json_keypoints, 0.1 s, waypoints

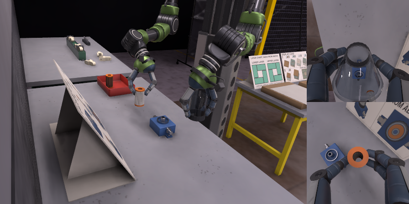R 566 -18 141, 56 34 -76, 52 -85 1, 31, tips 0 -24 145, 12 24 147, -12 23 146. L 611 263 173, 0 0 -100, 89 -46 0, 48, tips 0 34 145, 12 -31 146, -12 -31 146. Base. Camera 1246 554 523, -73 -54 -43, -62 78 7
{"right": {"points": [498.9, -58.1, 232.0, 552.7, 3.8, 140.8, 579.2, -39.4, 141.2], "thumb": [0.0, -24.1, 144.5], "index": [11.5, 24.3, 146.8], "middle": [-11.5, 23.1, 146.5]}, "left": {"points": [611.0, 262.4, 293.1, 640.8, 247.2, 173.0, 580.7, 278.1, 173.2], "thumb": [0.0, 33.7, 144.5], "index": [11.5, -31.0, 145.9], "middle": [-11.5, -30.8, 146.2]}, "base": [0.0, 0.0, 0.000]}

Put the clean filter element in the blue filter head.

{"right": {"points": [496.7, -41.4, 232.1, 551.6, 17.4, 141.2, 571.6, -12.4, 141.1], "thumb": [0.0, 2.0, 133.6], "index": [11.5, 1.3, 137.9], "middle": [-11.5, 1.2, 138.5]}, "left": {"points": [610.2, 261.8, 293.3, 634.2, 249.6, 173.4, 587.1, 274.1, 173.2], "thumb": [0.0, 5.7, 135.6], "index": [11.5, -8.9, 139.8], "middle": [-11.5, -8.2, 139.5]}, "base": [0.2, -0.4, 0.001]}
